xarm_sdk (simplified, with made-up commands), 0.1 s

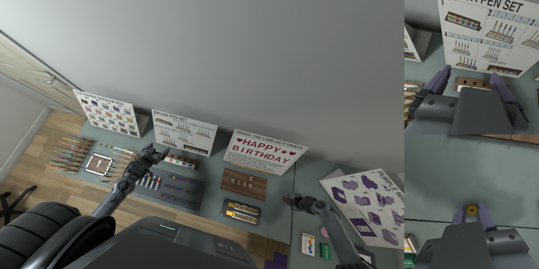R 232 -560 17, 0 0 -100, 96 28 0, 33. L 312 301 229, 67 0 -74, 0 -100 0, 94. Base. Camera 210 14 1005, 30 8 -95, 26 -97 0
right.set_servo_cartesian([231.7, -559.7, 17.5, 179.9, -0.1, 106.5])
right.set_gripper_position(301)
left.set_servo_cartesian([311.8, 300.5, 229.0, -179.9, -42.2, -0.1])
left.set_gripper_position(850)
base.move(0.0, 0.0, 0.0)

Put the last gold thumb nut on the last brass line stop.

right.set_servo_cartesian([232.0, -560.1, 15.6, 180.0, 0.3, 106.5])
right.set_gripper_position(138)
left.set_servo_cartesian([311.8, 300.3, 228.9, -180.0, -42.2, -0.1])
